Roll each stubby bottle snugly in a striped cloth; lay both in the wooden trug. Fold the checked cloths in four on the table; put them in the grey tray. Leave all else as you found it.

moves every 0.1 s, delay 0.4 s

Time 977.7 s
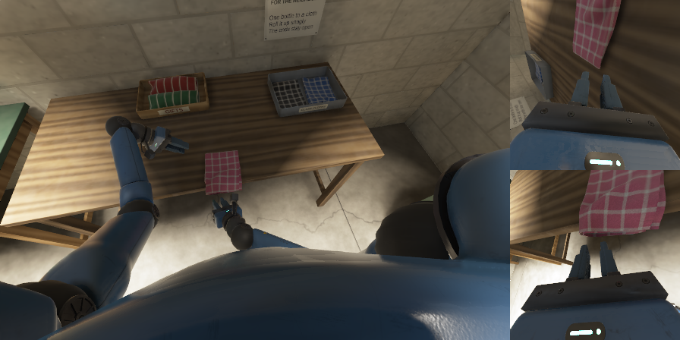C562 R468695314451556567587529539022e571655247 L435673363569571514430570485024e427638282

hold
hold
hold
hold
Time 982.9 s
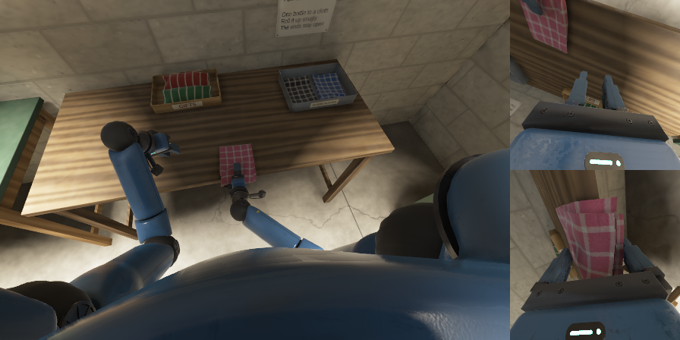C562 R488701350489550586506587451090e558657253 L432655348516589542405526481030e442651263

R501494493500500500492
R501493494
R500493495500500500492
R500494496
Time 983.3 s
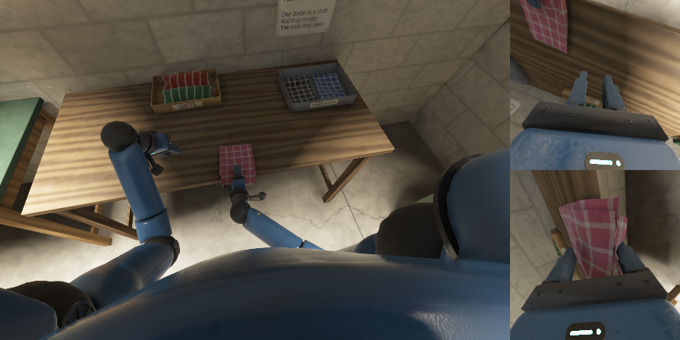C562 R488699347488550586506587451074e559657252 L432655348516589542405526481030e442651263

R501495498500500500492
R501496499
R500497499500500500492
hold
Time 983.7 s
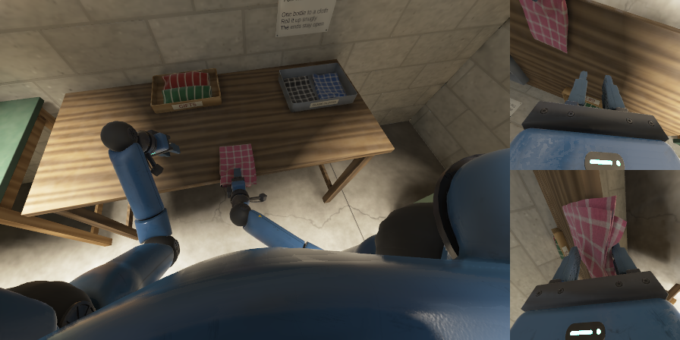C562 R488696344488550586506587451058e561656251 L432655348516589542405526481030e442651263

R500500500500500500496
hold
hold
hold
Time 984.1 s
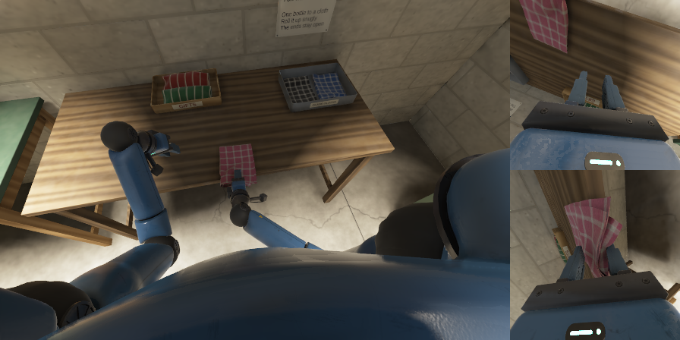C562 R488694344488550586506587451042e562656250 L432655348516589542405526481030e442651263

R500500499
R500500497500500500493
R501500496
R501500495500500500495
R500500494
R500501495500500500494
